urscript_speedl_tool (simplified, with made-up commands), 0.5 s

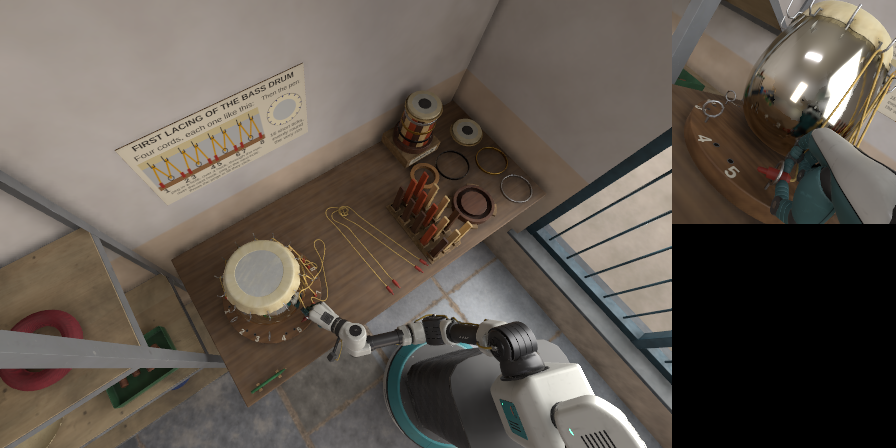R -66 1362 189, -49 83 25, -67 -55 50, 3, tips 18 33 107, 19 57 108, 7 45 64, -10 43 56, -22 42 51. Base. Camera 1405, 3 92 38, 100 -3 0

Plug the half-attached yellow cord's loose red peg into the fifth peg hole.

speedl(in_tool([0.006, 0.000, 0.002, 0.00, 0.00, 0.00]), a=5)
rq_move(255)
set_thumb([0.000, 0.003, -0.003])
set_index([0.001, -0.005, -0.001])
set_middle([0.000, 0.000, 0.000])
set_ring([0.000, 0.000, 0.000])
set_little([0.000, 0.000, 0.000])
set_base([0.000, 0.000, -0.002])
